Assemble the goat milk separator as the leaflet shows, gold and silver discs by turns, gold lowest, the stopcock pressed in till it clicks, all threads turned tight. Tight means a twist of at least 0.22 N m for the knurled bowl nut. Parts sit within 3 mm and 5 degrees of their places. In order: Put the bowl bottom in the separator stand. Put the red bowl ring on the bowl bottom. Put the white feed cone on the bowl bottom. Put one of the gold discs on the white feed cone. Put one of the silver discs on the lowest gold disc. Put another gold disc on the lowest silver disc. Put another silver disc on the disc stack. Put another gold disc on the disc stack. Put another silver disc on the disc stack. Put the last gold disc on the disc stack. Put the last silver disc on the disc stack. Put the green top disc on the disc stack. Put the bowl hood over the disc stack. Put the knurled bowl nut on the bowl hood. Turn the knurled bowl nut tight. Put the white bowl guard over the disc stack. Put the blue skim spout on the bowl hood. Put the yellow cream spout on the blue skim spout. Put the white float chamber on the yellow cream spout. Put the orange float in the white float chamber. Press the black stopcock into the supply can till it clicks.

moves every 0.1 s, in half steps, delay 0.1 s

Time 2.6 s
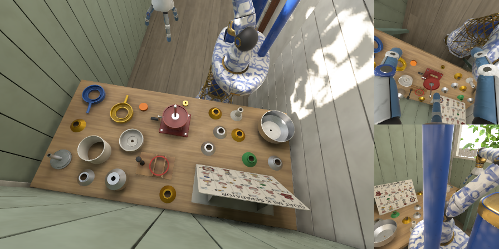C568 R484640431500600500597500478142t500418647i571541647m429541647e553585473

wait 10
R500508500t500506500i495497500m505497500
R500514500t500512500i490494500m510494500
R500510500t500511500i490494500m510494500
R500504500t500509499i491495499m509495499
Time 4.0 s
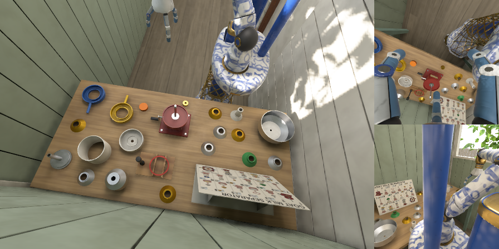C568 R484641431500600500597500478126t500429647i562536647m438536647e553585474

Rt500506500i491495500m509495500
Rt500505500i490495500m510495500
Rt500506500i490494500m510494500
Rt500507500i490494500m510494500
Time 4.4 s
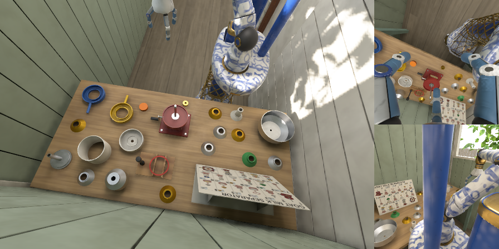C568 R484642431500600500597500478105t500436647i551530647m449530647e553586474

Rt500508500i490494500m510494500
R500494500t500508500i490494499m510494499
R500482500t500508500i490494496m510494496e500482498
R500466500t500508500i490494491m510494491e500464498
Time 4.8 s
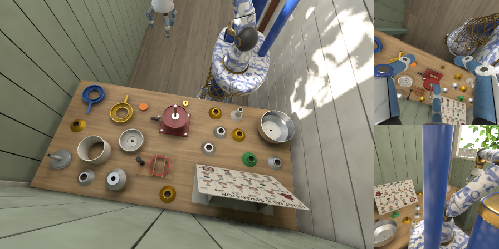C568 R484640431500600500597500478080t500446647i539522646m461522646e553584473

R500454500t500509500i489494487m511494487e500454498
R500450500t500510497i490494490m510494490e500456498
R500454500t500512492i496498494m504498494e498458500
R500468500t500512489i497498498m503498498e498460502
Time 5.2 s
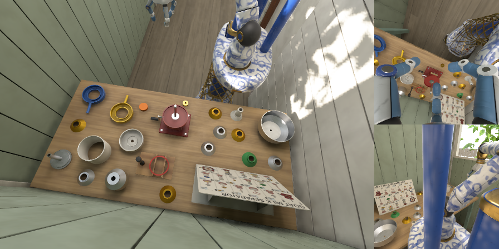C568 R484630431500600500597500478053t500459644i527515633m473515633e553575473

R500486500t500512489i497498499m503498499e498476502
Rt500510495
Rt500505501i491495495m509495495
Rt500496502i499500500m501500500
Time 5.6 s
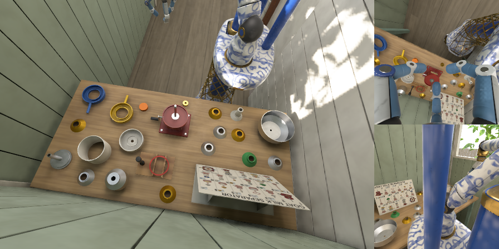C568 R484628431500600500597500478038t500471635i523513632m477513632e553572474

Rt500499498
Rt500501496
R500498498t500504497m498501501
R500492496500500502500
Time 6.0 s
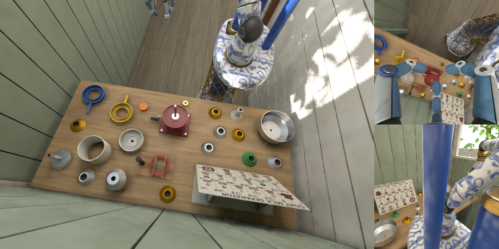C568 R484628431500600500597500478039t500471633i523514632m477514632e553572474

R502476490500502506500
R503452480499506514500
R506428464497508522500e545462470
R513408445497510526500e556452453
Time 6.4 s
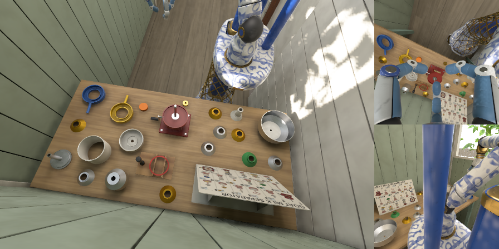C568 R484619427490600499596509474039t500472633i523514632m476514632e558567470

R518398423497510530500e563446439
R525400401500508532500e566446423
R532410374499506530500e565450403
R536432346499504528500e558458385
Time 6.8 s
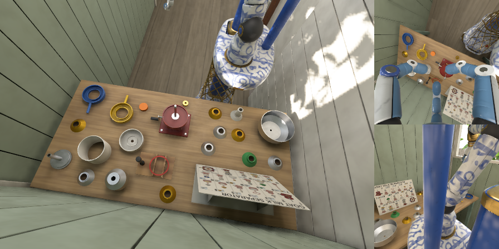C568 R488598407468595500590530468039t500472633i523514632m476514632e572556454

R537466324501502522500e548466369
R537510310503500514500e531480358
R534558304502498506500
R533600310502498496500e495510356
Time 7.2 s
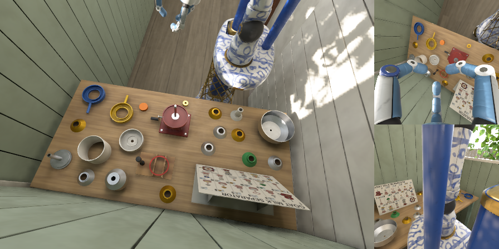C568 R495598368458591502586541468039t500472633i523514632m476514632e579552424

R531636324499498488500e475524363
R529664348497500478500e456536376
R532676372497504472500e445544393
R537674396494506468500e438550411
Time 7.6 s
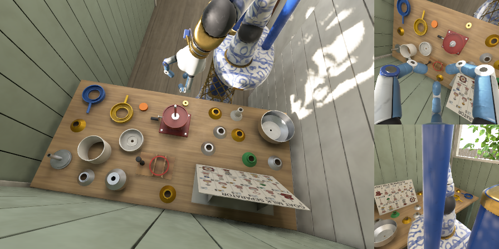C568 R502630335470595504590529467039t500472633i523514632m476514632e570559396

R540662420494508468500e438552429
R539640440493510470500e441548447
R536614456493512472500e448542463
R530586468493510476500e457534474
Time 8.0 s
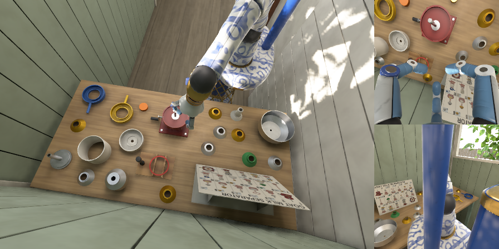C568 R511661321492600502591508460039t500472633i523514632m476514632e558570383

R523558481495506482500e471524485
R514530491496504490500e484512495
R504510498
hold
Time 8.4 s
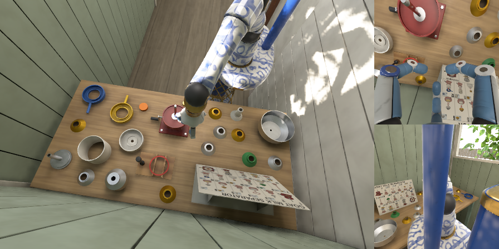C568 R514669319500600500590500456039t500472633i523514632m476514632e554573381

hold
hold
B501498500
B502492500
B504485501
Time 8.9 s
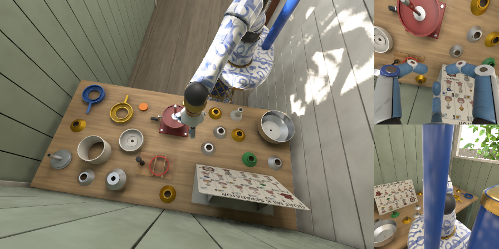C568 R513669318500600500590500457039t500472633i523514632m476514632e553573381

B506478502
B508471502
B509464502
R498500500 B511458502
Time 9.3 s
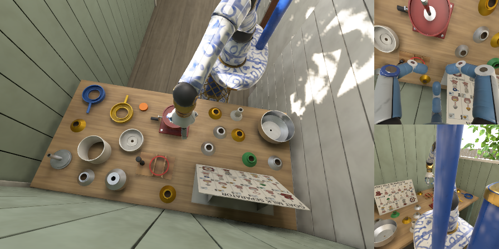C568 R502669318500600500590500457039t500472633i523514632m476514632e541573381

B512452503
B514447503
B515442503
B517438503
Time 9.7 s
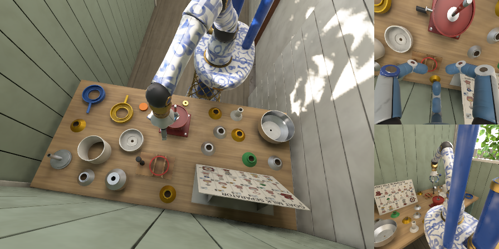C568 R480669316500600500591500458039t500472633i523514632m476514632e519573380

B517435504
B518433504
B518430504
B519429504
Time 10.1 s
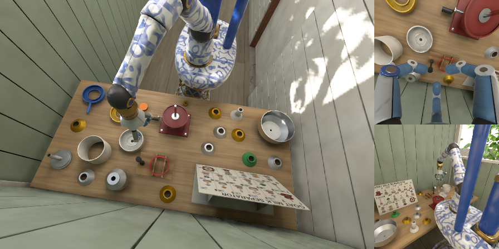C568 R452669314500600500591500459039t500472633i523514632m476514632e490573378

B519429504
B519430504
B518430504
B518432504
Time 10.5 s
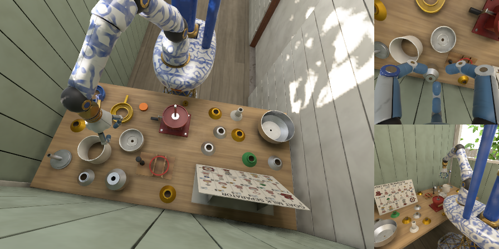C568 R423669312500600500592500460039t500472633i523514632m476514632e460573376

B517435504
B516439503
B515443503
B514448503
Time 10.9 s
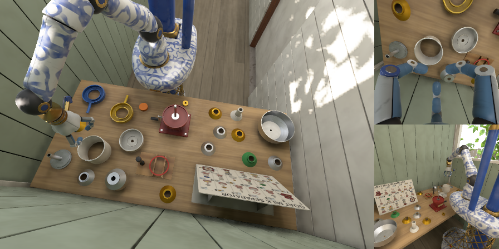C568 R397669309500600500592500461039t500472633i523514632m476514632e434573373

B513453503
B511459502
B509465502
B507472502
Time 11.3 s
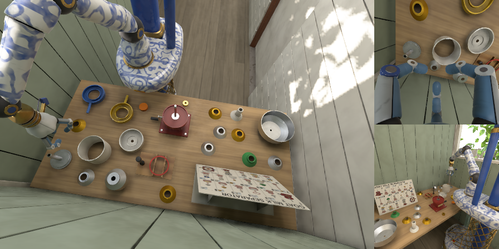C568 R380669307500600500592500462039t500472633i523514632m476514632e416573372

B506479501
B504486500
hold
hold
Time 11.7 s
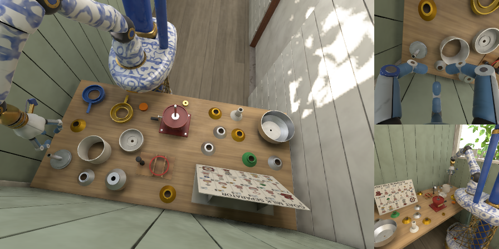C568 R373669306500600500592500462039t500472633i523514632m476514632e410573371

hold
hold
hold
hold
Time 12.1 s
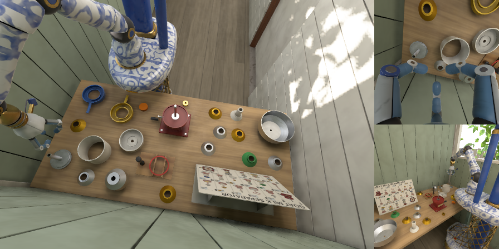C568 R373669306500600500592500462039t500472633i523514632m476514632e410573371

R484518493
R465540484500502500500
R447562475500504500500
R437574471500506500500
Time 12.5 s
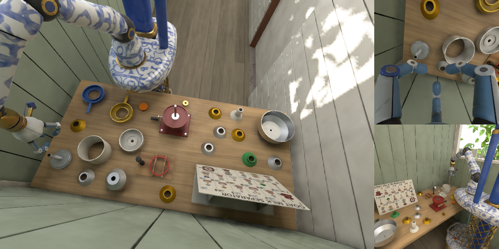C568 R367676303500600500592500461039t500472633i523514632m476514632e405580366

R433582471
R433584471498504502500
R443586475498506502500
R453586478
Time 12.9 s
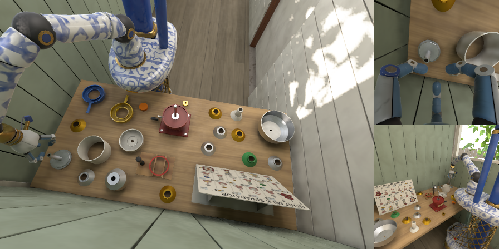C568 R354694298501600501590500457039t500472633i523514632m476514632e395598358

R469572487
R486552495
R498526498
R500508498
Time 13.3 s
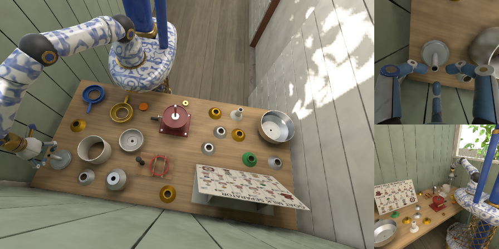C568 R350705296500600500590500457039t500472633i523514632m476514632e392607355

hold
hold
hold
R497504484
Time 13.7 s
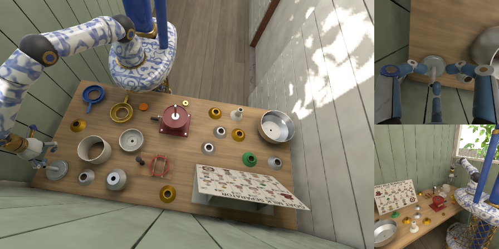C568 R350705296500600500590500457039t500472633i523514632m476514632e392607355

R492506468
R490508464
R493506470
R497502484
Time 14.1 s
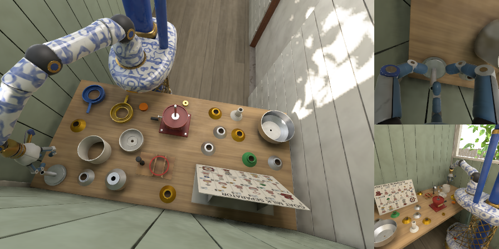C568 R348707289500600500590500457039t500472633i523514632m476514632e391617352

R500500494
hold
hold
hold
R498478500
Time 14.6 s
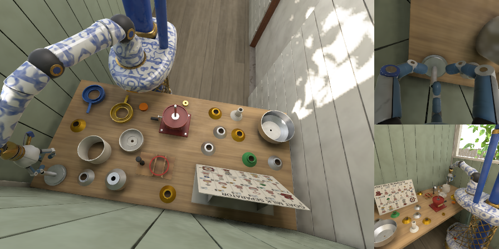C568 R348707288500600500590500457039t500472633i523514632m476514632e391618352

R500456500
R500432500
R500416500
R500406500
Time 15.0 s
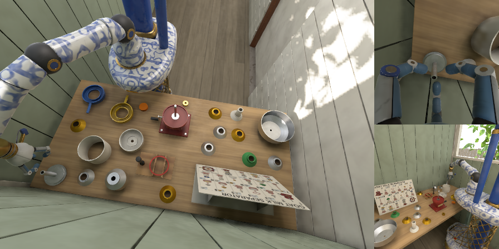C568 R348694288500600500590500457039t500472633i523514632m476514632e392611354

R500406502
R502408506
R506412510
R511428515
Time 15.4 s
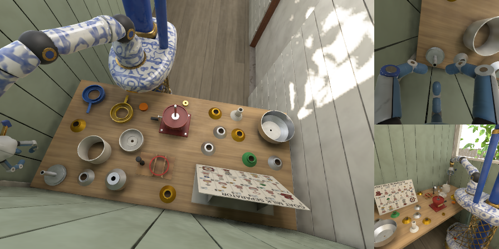C568 R349674289500600500590500457039t500472633i523514632m476514632e394602356

R513448517
R507472512
R502490504
hold
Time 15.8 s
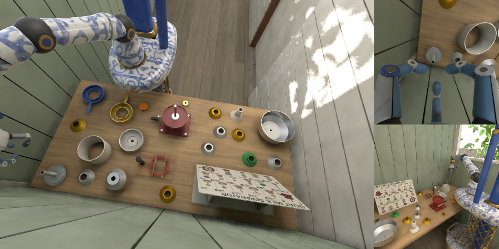C568 R350667292500600500590500457039t500472633i523514632m476514632e396596359

hold
hold
B506500500
B515501500
B524502501
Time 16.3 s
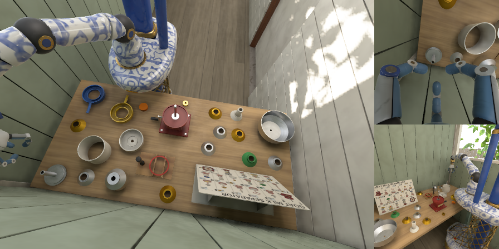C568 R350667291500600500590500457039t500472633i523514632m476514632e395596356

B529503501
B531503501
B528502501
B522501501
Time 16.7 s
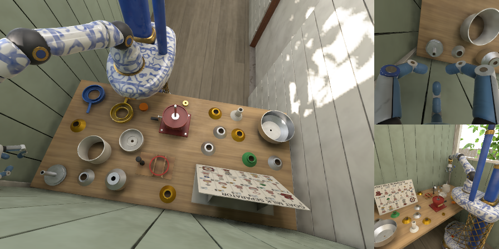C568 R349667278500600500590500457039t500472633i523514632m476514632e394596344

B512501500
hold
hold
hold
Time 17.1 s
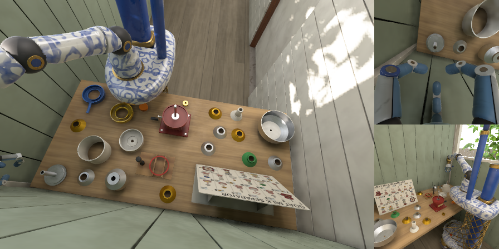C568 R349667274500600500590500457039t500472633i523514632m476514632e394596341

R500504500
R498520502
R496542502
R496568504
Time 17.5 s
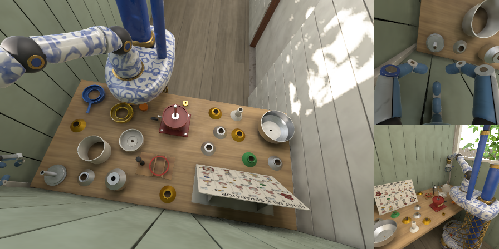C568 R349670274500600500590500457039t500472633i523514632m476514632e394597340

R496584504
R494594506
R494596504
R494590504
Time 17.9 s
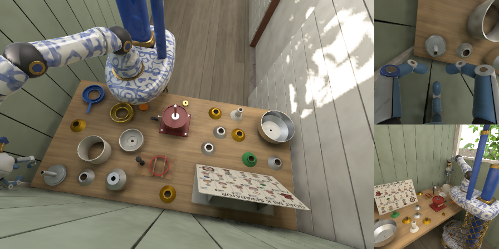C568 R348688275500600500590500457039t500472633i523514632m476514632e391604338

R496582504500502500500
R498562502
R500542500
R500520500
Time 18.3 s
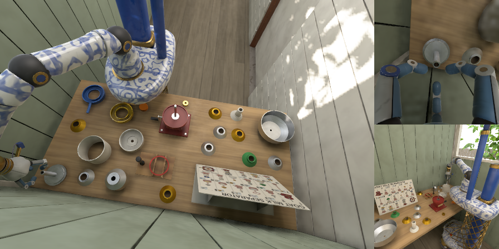C568 R347703275500600501590500456039t500472633i523514632m476514632e390610337

hold
hold
hold
hold
R500518500
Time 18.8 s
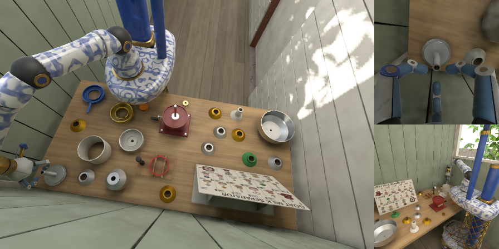C568 R347705275500600500590500456039t500472633i523514632m476514632e389611337

R500538502
R500546502
R500540500
R500522500
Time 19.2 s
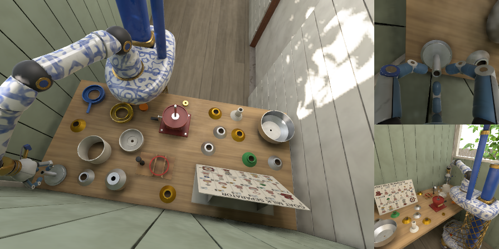C568 R347712275500600501590500456039t500472633i523514632m476514632e389616335

R500508500
hold
hold
Rt500506500i496497500m504497500
Rt500511500i491494500m509494500
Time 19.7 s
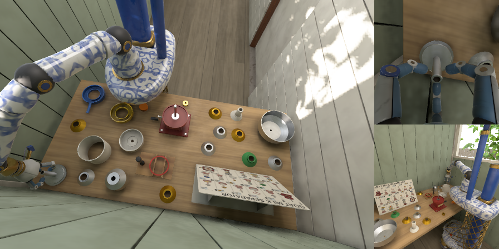C568 R347714275500600500590500456039t500472633i523514632m476514632e389616335

Rt500512500i490494500m510494500
Rt500509500i490495500m510495500
Rt500498499i498499498m503499498
Rt500502496i492495494m507496494
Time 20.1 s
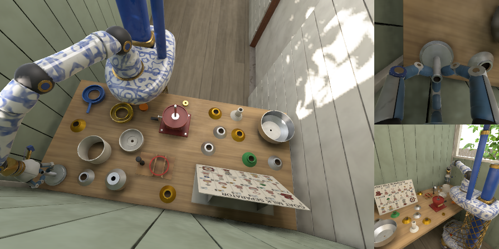C568 R347714275500600500590500456016t500484633i514509633m486508633e389616335

Rt500508493i486492488m513493489
Rt500506496i490494492m509495493
Rt500506497i490495493m510495494
Rt500506496i489494492m510494493
hold
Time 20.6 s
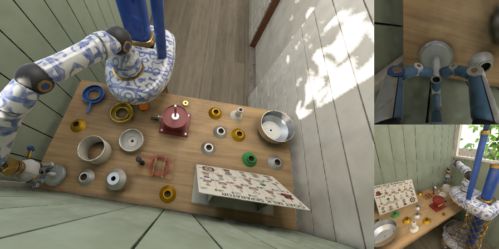C568 R347715275500600500590500456014t500484631i513507631m487507631e389616335

hold
Ri489495492
hold
R500496500
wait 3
R500474500
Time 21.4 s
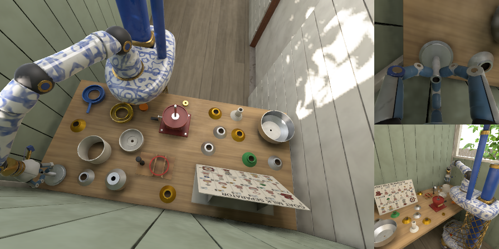C568 R347714275500600500590500456014t500484631i513507631m487507631e389616335

R502448502
R516420507t500507495i488494491m512494491
R535406512t500509495i486493490m514493490
R561412521t500510493i485492488m515492488
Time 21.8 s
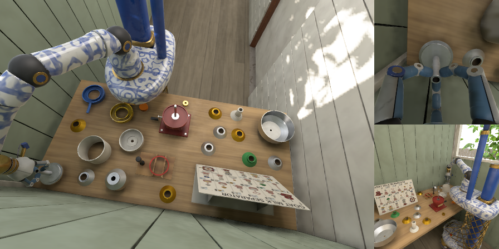C568 R350700276500600500590500456014t500484631i513507631m487507631e392604338

R582430530t500511493i484492487m516492487
R598448535
R604460537
R606464537t500510493
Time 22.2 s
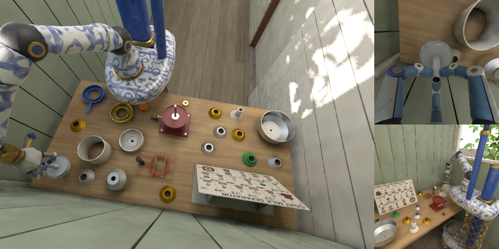C568 R369688283500600499590500456014t500484631i513507631m487507631e403584345

R606466537
R606466537
R608466539
R606464539
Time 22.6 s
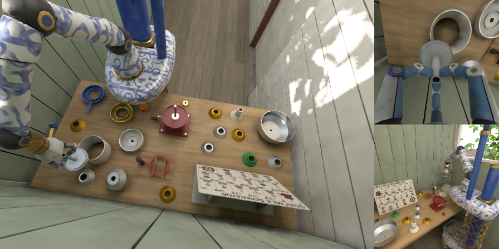C568 R391682291500600499590500456014t500484631i513507631m487507631e415571353

R606466539
R606466537
R606466537i485492488m515492488
R606466539
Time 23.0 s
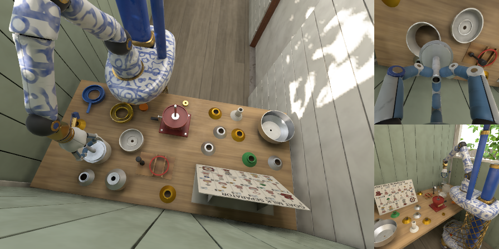C568 R413675299500600499590500456014t500484631i513507631m487507631e425562362

R606466539
R606466537
R606466537502500500500
R606466539
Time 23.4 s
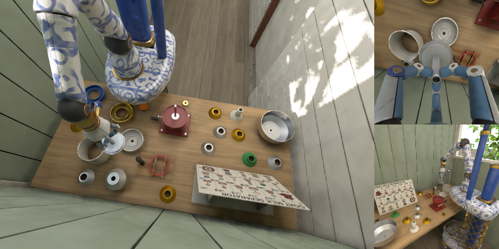C568 R435668306500600500590500456014t500484631i513507631m487507631e434557372

R606466541
R604468543
R602470543
R602472547
